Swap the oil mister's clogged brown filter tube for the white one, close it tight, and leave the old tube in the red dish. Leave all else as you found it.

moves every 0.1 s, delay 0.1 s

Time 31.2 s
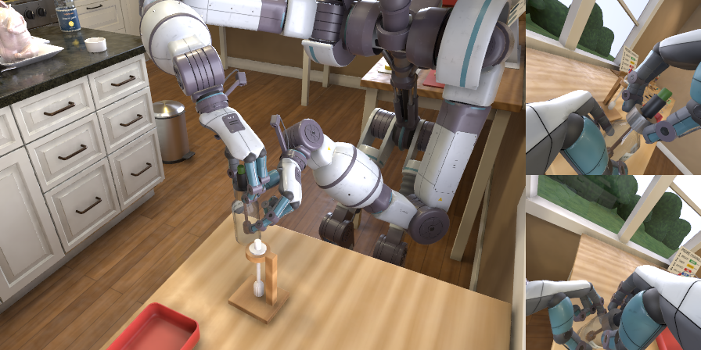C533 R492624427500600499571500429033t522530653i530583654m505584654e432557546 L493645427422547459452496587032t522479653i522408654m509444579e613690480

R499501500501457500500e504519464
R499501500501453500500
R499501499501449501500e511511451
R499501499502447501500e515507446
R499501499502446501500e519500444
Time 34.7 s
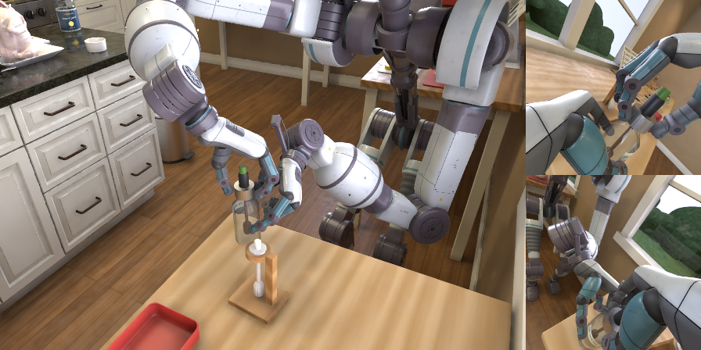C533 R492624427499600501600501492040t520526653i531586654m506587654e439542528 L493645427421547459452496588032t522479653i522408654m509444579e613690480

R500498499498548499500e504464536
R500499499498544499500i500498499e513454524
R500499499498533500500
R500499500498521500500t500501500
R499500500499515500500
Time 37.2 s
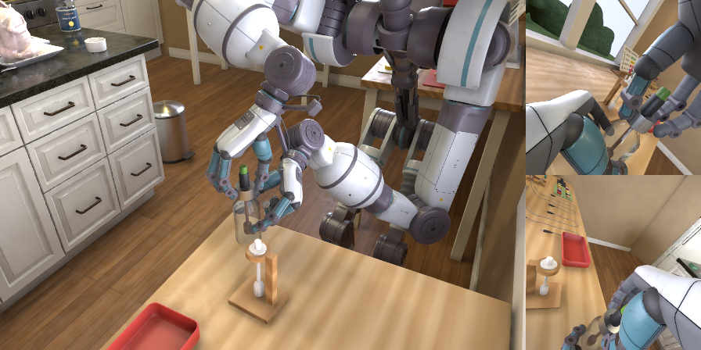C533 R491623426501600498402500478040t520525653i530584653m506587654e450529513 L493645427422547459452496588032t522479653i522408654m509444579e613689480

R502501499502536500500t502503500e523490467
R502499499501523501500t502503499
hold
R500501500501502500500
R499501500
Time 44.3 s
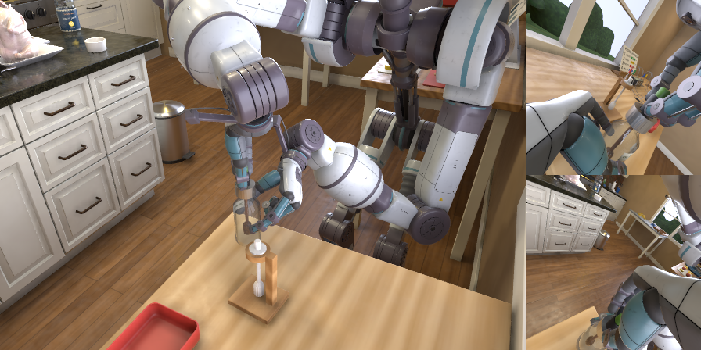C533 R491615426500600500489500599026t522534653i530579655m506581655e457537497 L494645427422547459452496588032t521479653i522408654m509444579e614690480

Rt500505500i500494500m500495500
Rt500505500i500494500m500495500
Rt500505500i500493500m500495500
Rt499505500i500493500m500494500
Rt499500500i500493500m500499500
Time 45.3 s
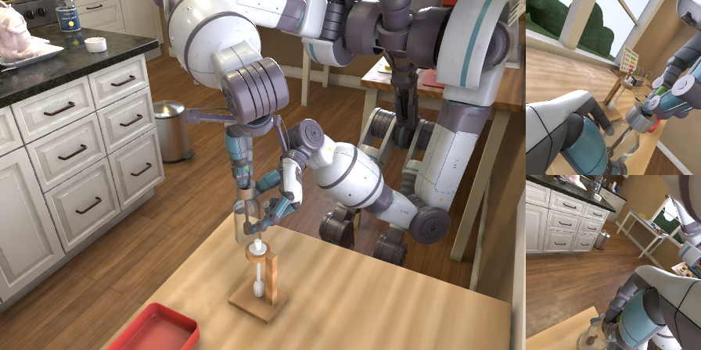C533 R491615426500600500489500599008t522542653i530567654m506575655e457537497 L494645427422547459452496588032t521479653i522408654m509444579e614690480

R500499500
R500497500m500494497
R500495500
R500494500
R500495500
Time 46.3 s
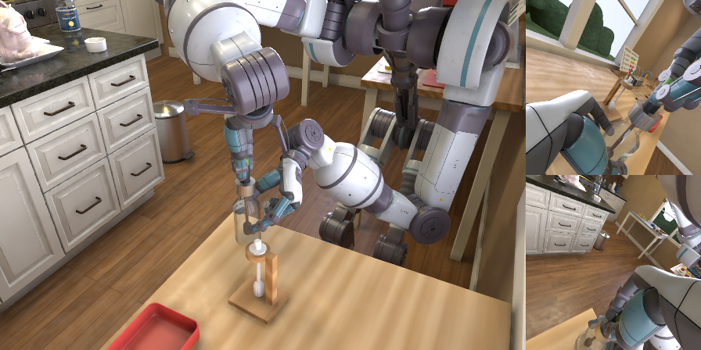C533 R491611426500600500489500599008t522543653i530567654m505575655e457535498 L494645427422547459452496588032t521479653i522408654m509444579e614690480

R500485500e503491501
R500485500e503490502
R501487500e503492501
R500490500
Rt501514496
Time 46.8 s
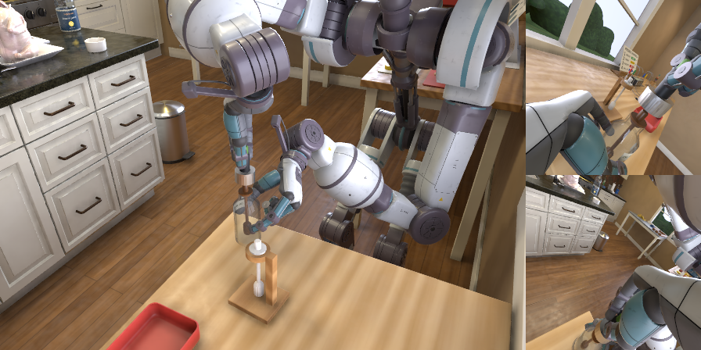C533 R491604426500600500489500599008t522543653i530567654m506575655e458531499 L494645427421547459452496588032t521479653i522408654m509444579e613690480

Ri499493497m500492496
hold
Rt501515495
hold
R499499499500501500500 Lt503473495i504525495
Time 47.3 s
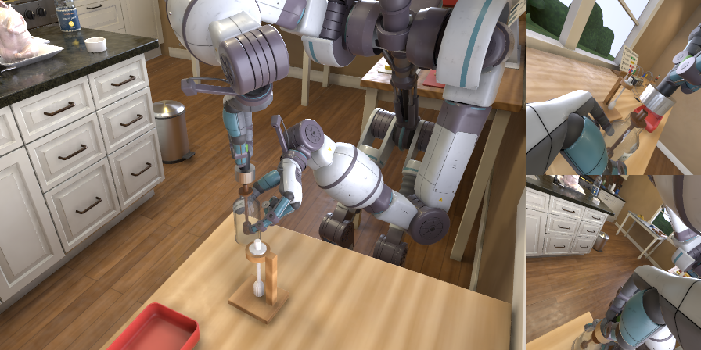C533 R491603426500600500489500599007t522543653i530567654m505574655e458531499 L494645427421547459452496588032t521479653i522408654m509444579e613690480

R492499496500508500500 Lt501491499i501509499
R483499492500516500500 Lt500501500i500499500
R471500488500526500500e496507501
R462499484500534500500e496508501
R457498481499540500500e495510501 Lt501500500i500500499
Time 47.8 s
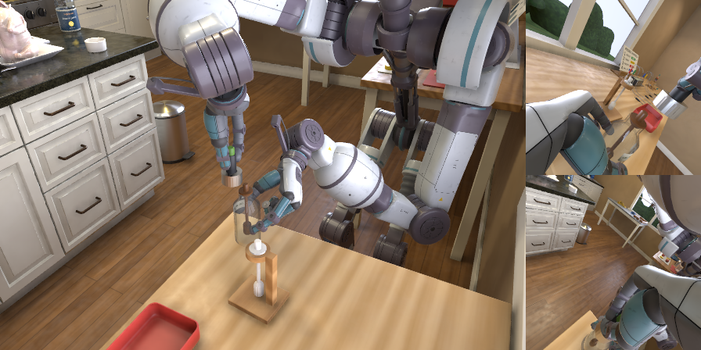C533 R482603422500600500517500599007t522543653i530567654m505574655e457533499 L494645427422547459452496588036t521481653i522406655m509444579e613690480

R455499481499542500500e494512501 L500499500t501502500i500498500
R454499481499542500500t500515495m501491496e494512501 L500490500t501504500i500495500m500501504
R455499481499541500500e494514501 L500481500t500503500i499495500m500500507
R458499482499539500500e495512501 L500473500t500501500i500497500m500500507
R462499484499535501500e496510502 L500468500t500499500m500500508e477493491
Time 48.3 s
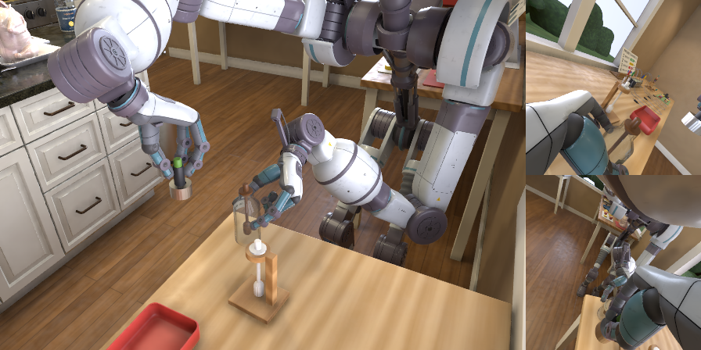C533 R459602411500600501580499560007t522543653i530567654m505574655e455540499 L494640427421547459452496588041t521485653i521401654m509445584e611689479

R471498488499527501500e497506502 L500465500i500501500m500500507e478488474
R481499492499518501500e497504502 L500467500m500501506e479486470
R492500496499509500500e498501502 L500473500t500499500e482489480
Re499500502 L500480500e485493492
R500499501 L501490500
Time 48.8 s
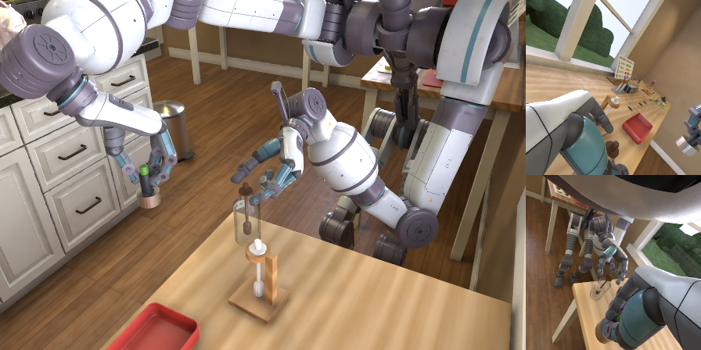C533 R448602406501600500596499528007t522543653i530567654m505574655e453543499 L494623427422547459452496588039t522483653i521401654m509446593e599683469

hold
L500500500
hold
hold
hold
L501501502t500498500i500502500
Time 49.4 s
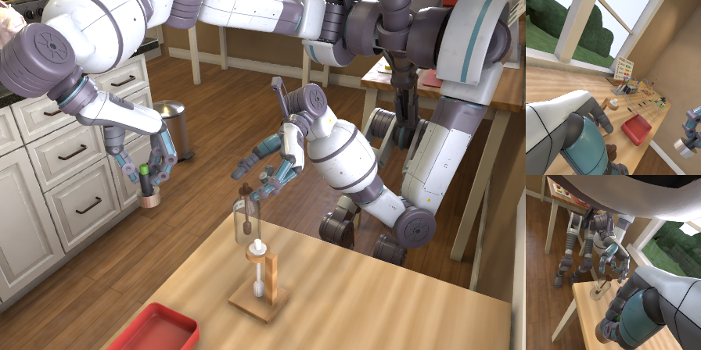C533 R448602407500600500596500528007t522543653i530567654m505574655e453543499 L494622427422547459452496588039t522483653i521401654m509446593e598683469

Lt500495500i501505500
L501501501
Lt500496500i501505500
Lt500496500i500504500
Li500504500
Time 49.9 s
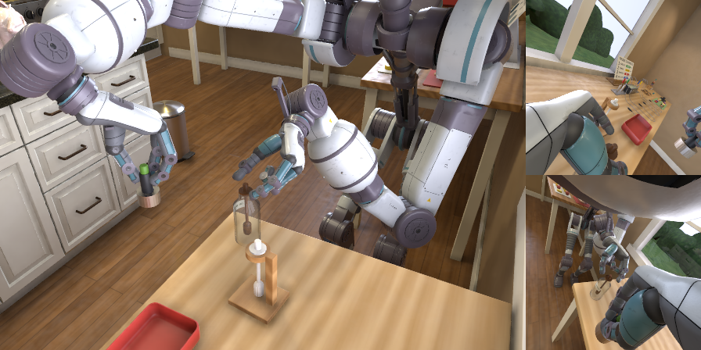C533 R448602407500600500596500528007t522543653i530567654m505574655e453543499 L494623427422547459452496588031t522478653i522407654m509446593e599683469

Lt500497500i500504500
Lt500497500i500504500
Lt500496500i500504500
Lt500496500i500504500
Lt500496500
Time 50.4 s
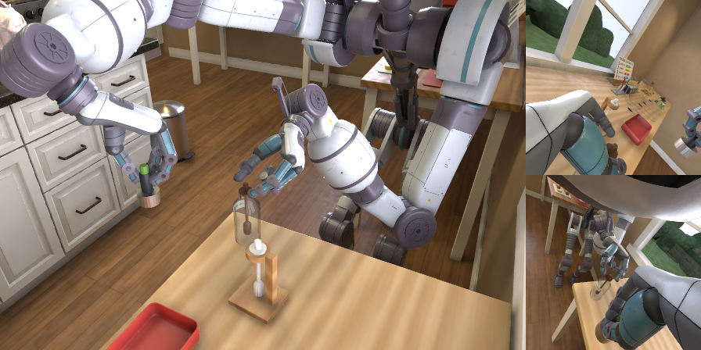C533 R448602407500600500596500528007t522543653i530567654m505574655e453543499 L494623427422547459452496588023t522473653i522413654m509446593e599683469

Lt500496500i501504500
Lt500496500
Rt500515495m501490495 Lt499496500i500504500
Lt500496500i500503500
Lt500496500i500503500
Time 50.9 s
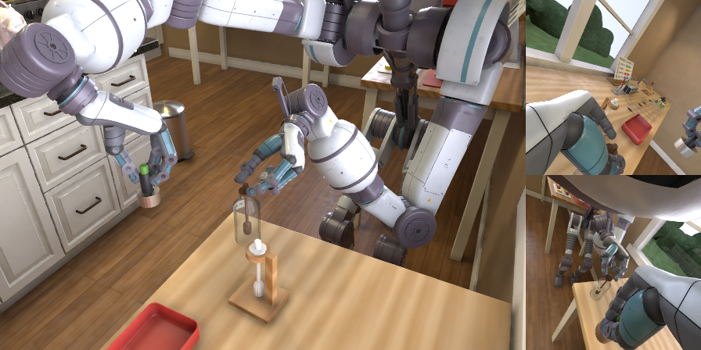C533 R448602407500600500596500528007t522543653i530567654m505574654e453543499 L494623427422547459452496588015t521468653i523418654m509446593e599683469

Lt500496500i500504500
Lt500496500
Lt500496500i501504500
Lt500496500i501504500
Lt500496500
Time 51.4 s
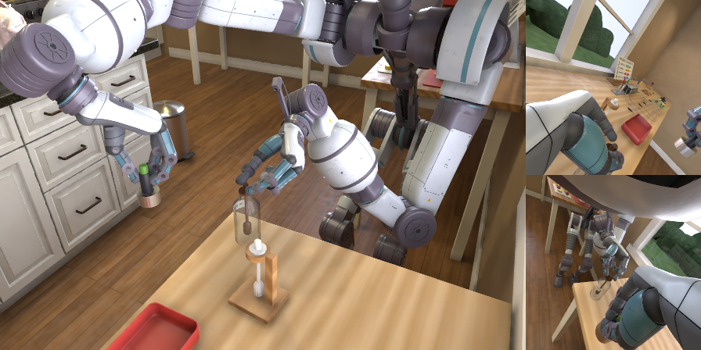C533 R448602407500600500596500528007t522543653i530567654m505574654e453543499 L494623427422547459452496588008t522462653i523422655m509446593e599683469

Lt500496500i500504500
Lt500496500i500504500
Lt499496500
Lt500498499
Lt500495498i501504498m500500497
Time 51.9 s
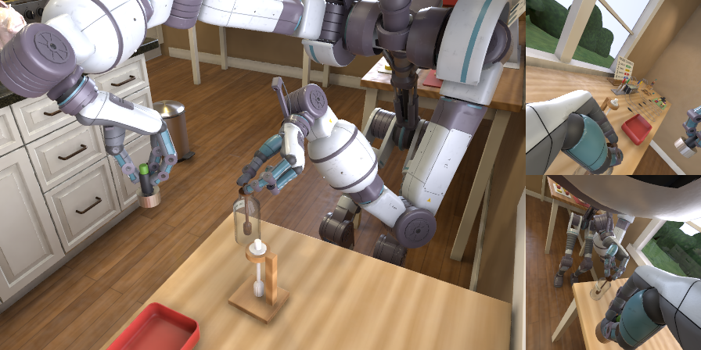C533 R448602407500600500596500528007t522543653i530567654m505574654e453543499 L494623427422547459452496588000t522457653i524427655m509446593e599683469

L500499500t501492497i501507497m500501496
L500491500t501494498i501506498e494494487
L500480500t500495499i500505499m500500496e487489480
L500469500t500496499i500504499m500500496e478482474
L500462500m500500496e473475466
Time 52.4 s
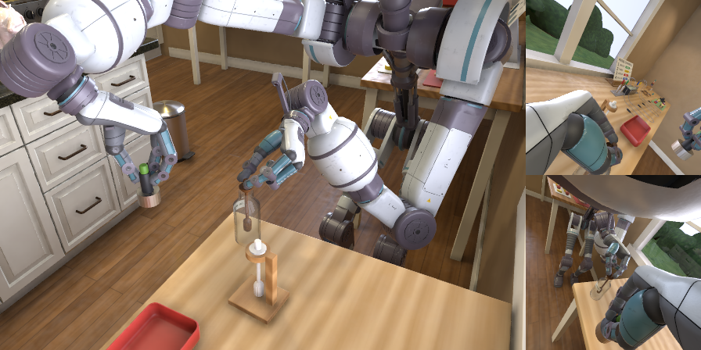C533 R448602407500600500596500528007t522543653i530567654m505574654e453543499 L494617427421546459452496588000t522456653i524428654m509446588e594679462

L500456500t501496499m500500496e469468458
L500454500i501503499e466467467
L500453500m500499497e460476496
L498454498499502498500t500497499e459482514
L492463488493508491500i500503499m500499499e478475482
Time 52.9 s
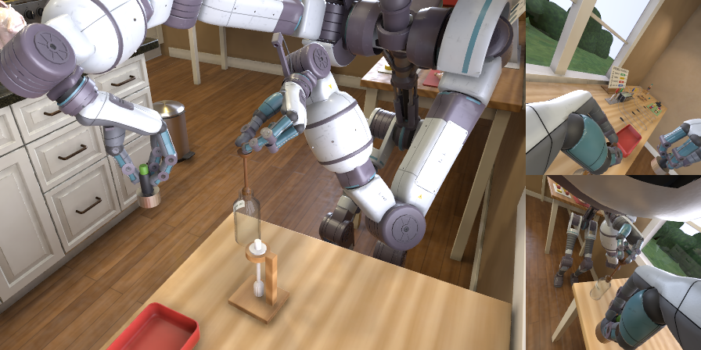C533 R448602406500600500596500528007t522543653i530567654m505574654e453543499 L494594427421547460452496588000t522456653i525428654m509446582e576665453

L486473476486514483500e505462435
L483485465483518478500m500500501e525458420
L482492462483520477500t501497499e531465434
Rt499515495i500494498 L480498463482523476500e534472447
L478501463481526475500e536473452
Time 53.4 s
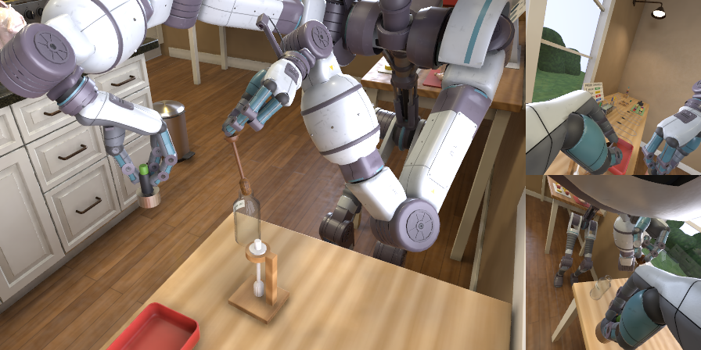C533 R448602406500600500596500528007t522543653i530567654m505574654e453543499 L486584413431564467483530594000t522456653i524428654m509445582e585647421

L477504461482528475500e538471455
L477507459483529476500e537469459
L477512458485531476500e536468463
L477517459487533477500
L477523460490534478500
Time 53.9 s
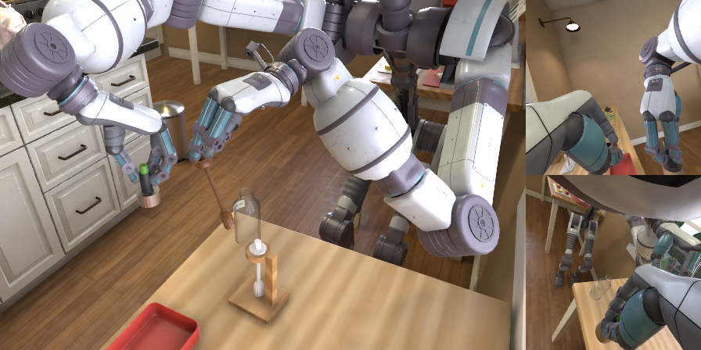C533 R448602406500600500596500528007t522543653i530566654m505574654e453543499 L475589393451584475547549573000t522457652i524428654m509445583e601629401

L477530460491535479500
L478535460493534481500
L479540462495532483500
L480543465497531485500
L481545467498530486500
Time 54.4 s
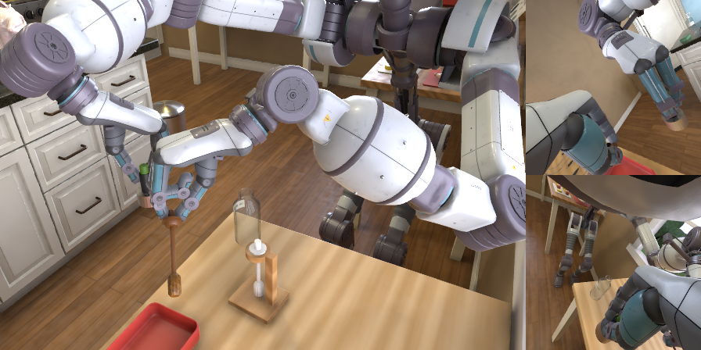C533 R448602407500600500596500528007t522543653i530566654m505574654e453543499 L465606374474595486593529524000t522457652i524428654m509445583e602614394

L482545469499527486500
L483545472500525487500
L487536479500520490500
L491526485499514493500
L496513492499508496500
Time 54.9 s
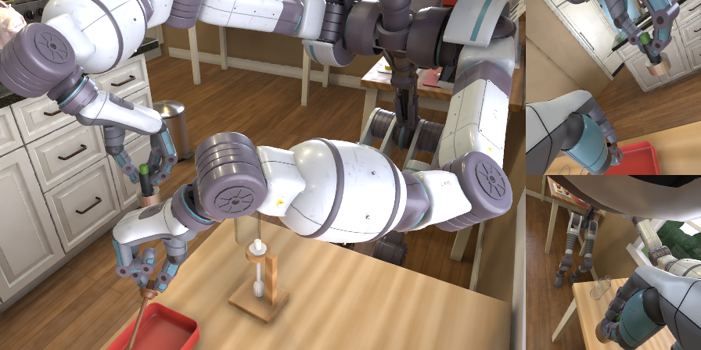C533 R448602406500600500596500528007t522543653i530566654m505574654e453543499 L458626361490599494598509483000t522457652i524428654m509445583e587606397

R501499500 L499504497499503499500
hold
hold
hold
L500510500
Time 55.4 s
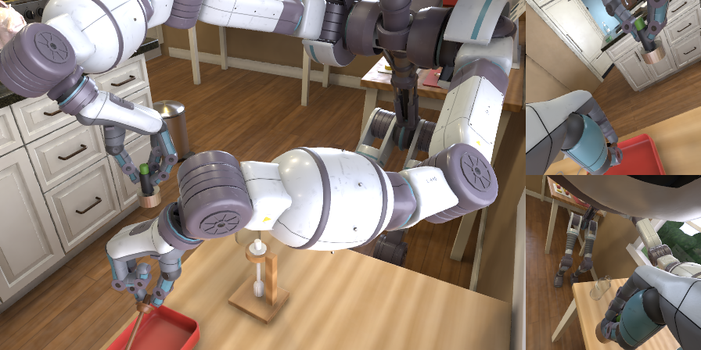C533 R448602406500600500596500528007t522543653i530566654m505574654e453543499 L457629359493600493597506476000t522457652i524428654m509445583e583604398

L500519500t500497500
L500526500t500498500i500502500m500500501
L500526501m500500502
L502526505
L504524509m500500502
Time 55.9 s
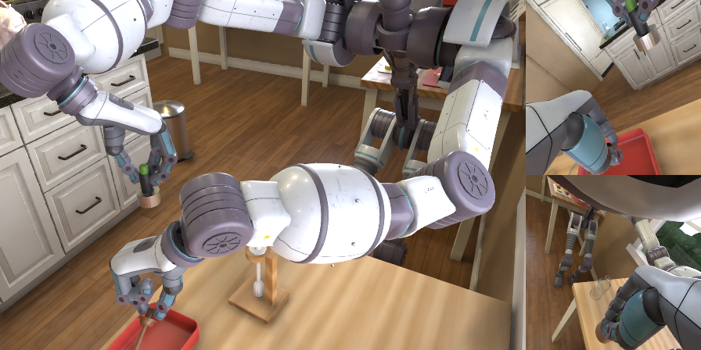C533 R448602406500600500596500528007t522543653i530566654m505574654e453543499 L457640359493600493597505476000t522457653i524427655m509445584e585611400

L504523509
L503525507
L501522502m500500501e504508501
L499517499
L499508497
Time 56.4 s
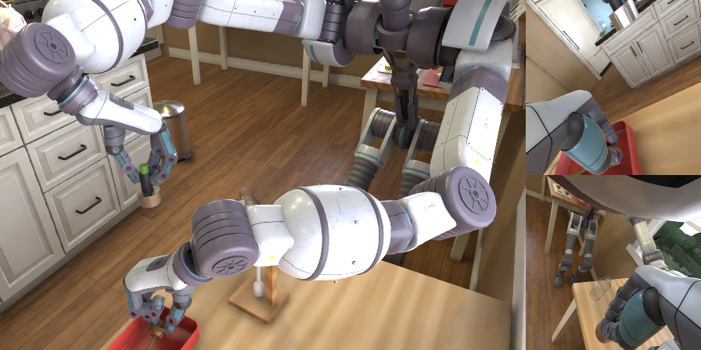C533 R448602406500600500596500528007t522543653i530566654m505574654e453543499 L458651363493600493597505476000t522457653i524427655m509446585e587617401

hold
L500500500
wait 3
Lt500499500i500501500
L500499500t500501500i500499500
L500496500500499500500
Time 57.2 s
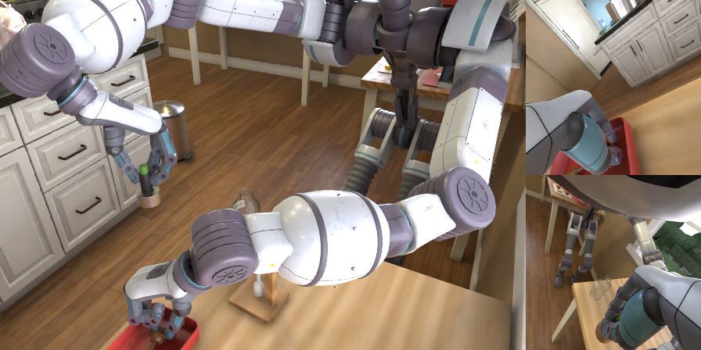C533 R448602406500600500596500528007t522543653i530566654m505574654e453543499 L458654362493600493597506476000t522457653i524427655m509446586e587617401

L500488500499497500500t500501500i500499500
L501478501499494501500t500501500i500498500
L502465501498490502500t500503500i499497500
L503456503497485503500t500507500i499493500m500500502
L507456509497476507500t500510500i499490500m500500503e520512497
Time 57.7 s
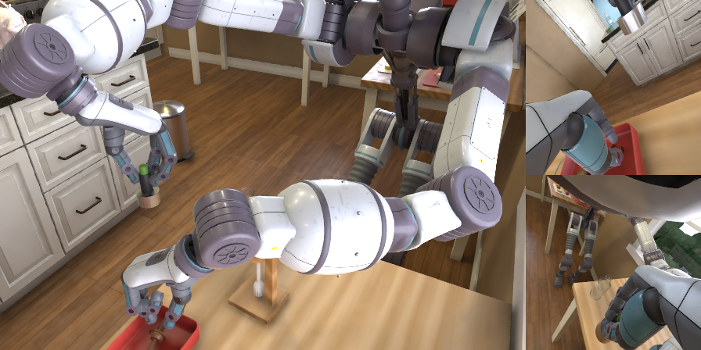C533 R448602406500600500596500528007t522543653i530566654m505574654e453543499 L458642362492599490599507487004t522460653i524424655m509445586e591615398

L512463515496468510500t500512500i499489500e525526501
L516472518495464512500t500510500i499490500m500500503e524530504
L517476519495462513500m500500503
L518481521496461515500
L519482522496460516500m500500502
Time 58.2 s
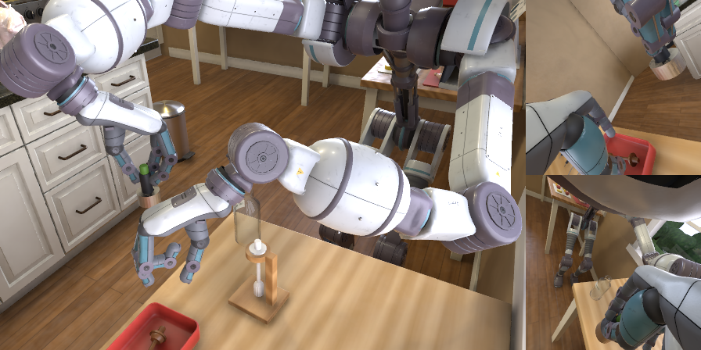C533 R448602406500600500596500528007t522543653i530566654m505574654e453543499 L464626369484596477589524538024t521473653i522411655m509446590e600626400

L521484522496459518500
L522486522497459519500e482527525
L523490521498460521500e479525526
L524492520498461522500e476523528
L525496519499461523500e475522531
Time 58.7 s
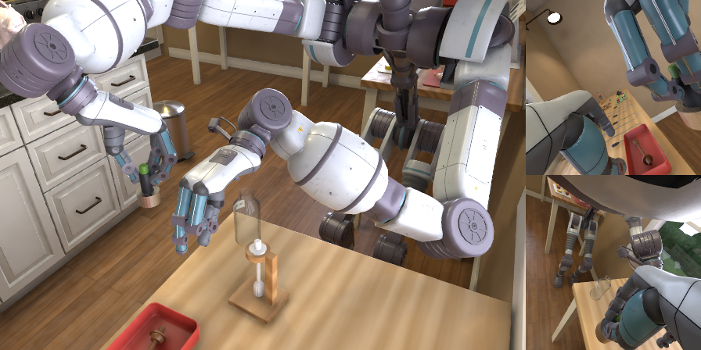C533 R448602407500600500596500528007t522543653i530566654m505574654e453543499 L474617379475587458530549582026t521474653i522410655m509446592e596641411

L525497518499462524500e475519532
L526499518500464526500e475520534
L526501517500465528500e470533555
L527504515501466529500e466541576
L527507515502467529500e466537585
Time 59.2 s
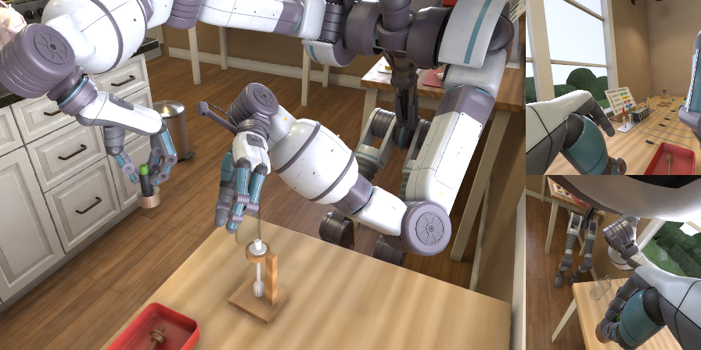C533 R448602406500600500596500528007t522543653i530566654m505574654e453543499 L489614388469571437445541573026t521474653i522410655m509446592e580659439

L528507513501468529500e471526578
L526508512500471529500e475517568
L521508509500477524500e482509551
L514506506501483516500e487503535
L508503503501490508500e491500519
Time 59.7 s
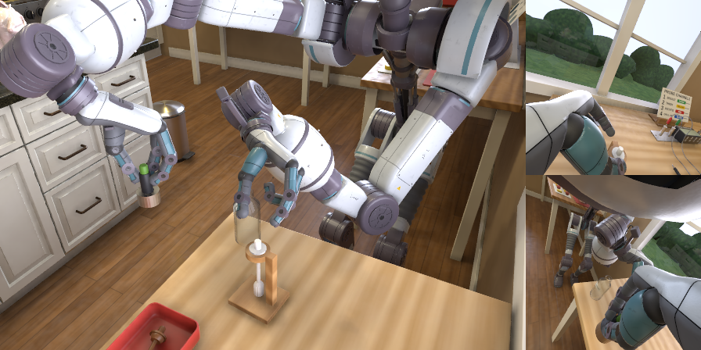C533 R448602407500600500596500528007t522543653i530566654m505574654e453543499 L502616394470556423407501537026t521474653i522410655m509446592e568668469

hold
L500502500500499500500
hold
hold
L497506494t500499500i500502500e503500494
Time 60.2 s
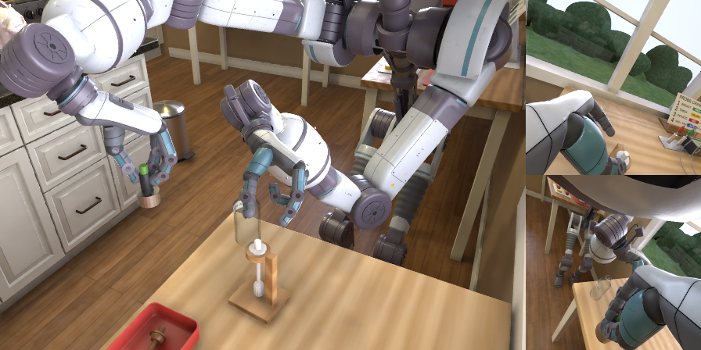C533 R448602406500600500596500528007t522543653i530566654m505574654e453543499 L504616394472555422405496532026t521474653i522410655m509446592e567668471

L495512488t500495500i500506500e507500488
L494514483e508500484
L494512483t500495500i501506500e507499483
L494509485t500496500i501506500e505498484
L495506488t500496500i501506500e504497487
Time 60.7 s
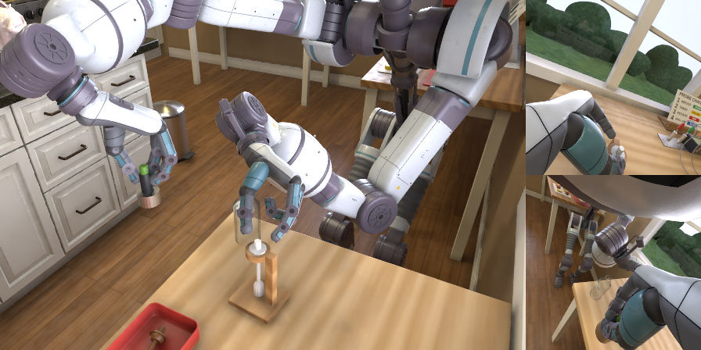C533 R448602406500600500596500528007t522543653i530566654m505574654e453543499 L501622387472555422405497531017t522469653i523416655m509446592e570667464

L498503493t500496500i501506500e502499493
Lt500496500i501506500e501500497
Lt499496500i500506500
Lt499496500i500506500
L500500500t500496500
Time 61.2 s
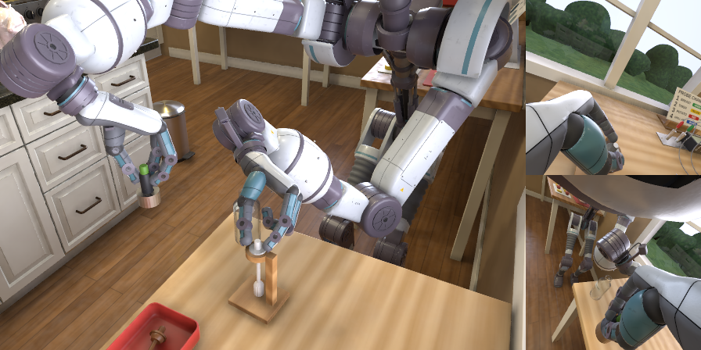C533 R448602406500600500596500528007t522543653i530566654m505574654e453543499 L500623384472556422405497532008t522464653i524425655m509446592e571667462

Lt500495500
Lt500495500
Lt500495500i500501500
Lt500499499i500503499
Lt500496499i501508498m500500498
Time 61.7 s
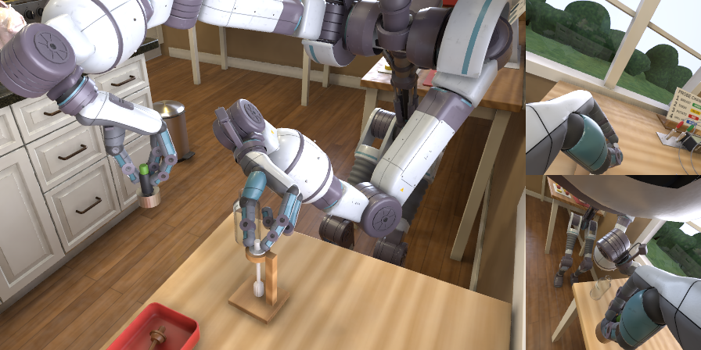C533 R448602406500600500596500528007t522543653i530566654m505574654e453543499 L500623384472556422405497532000t521457654i524428656m509446592e571667462

Lt501493497i502511496m500501496
Lt501491498
L500499500i501509497m500500496
L500491500t501492498i501507498m500500496
L500482499t501493498i501506498m500500496e490493501
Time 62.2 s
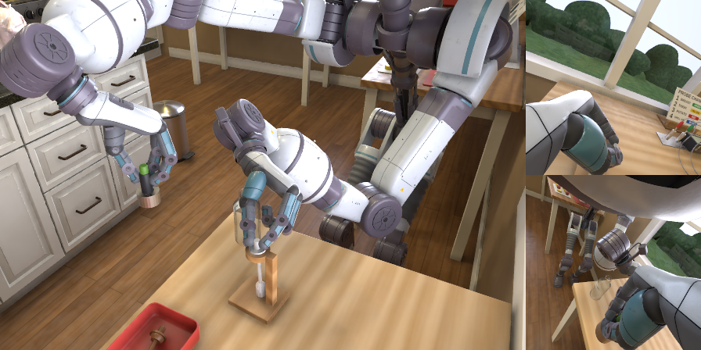C533 R448602406500600500596500528007t522543653i530566654m505574654e453543499 L500623384472556422405497532000t521458653i524431655m509446587e570666461

L500472499t501494498i501506498m500500496e484489503
L499466500m500500496e480486503
L500461500t501495499i501506499m500499497e477482501
L500458500i501505499e476480501
L500457500e476478500
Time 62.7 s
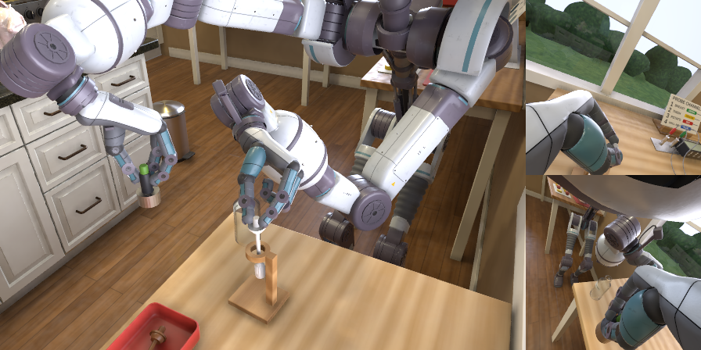C533 R448602406500600500596500528007t522543653i530566654m505574654e453543499 L500606384472556422405496532000t521458653i524430655m509446582e560658462

L500458502e477478500
L500462508500504500500m500500501
L499469517500509500500
L499483528499514501500e502504506
L498496536499518501500e511515508
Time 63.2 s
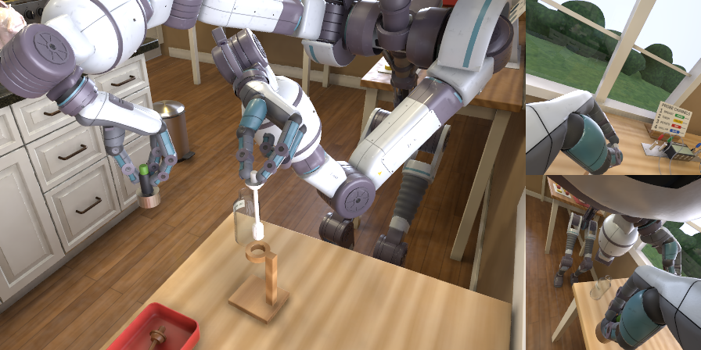C533 R448602406500600500596500528007t522543653i530566654m505574654e453543499 L499587389465556425408496540000t521458653i525430655m509445582e552652463

L498504540500521501500e516520508
L497505540501521501500e515518508
L497505540501521500500e514516508
L496505540501521500500e513515508
L496505539501521501500e513514506
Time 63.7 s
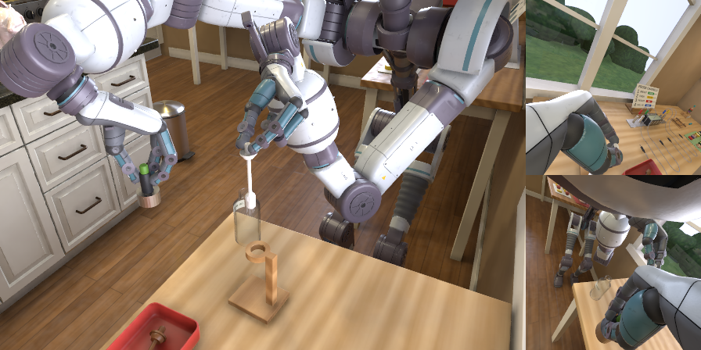C533 R448602406500600500596500528007t522543653i530566654m505574654e453543499 L497588411440556443429495570000t521458653i525430655m509445582e560661468

L497505537501520501500e512512505
L497504529501516500500e509509504
L498503520501511500500e506506503
L498501510501506500500e503503501
L499501503
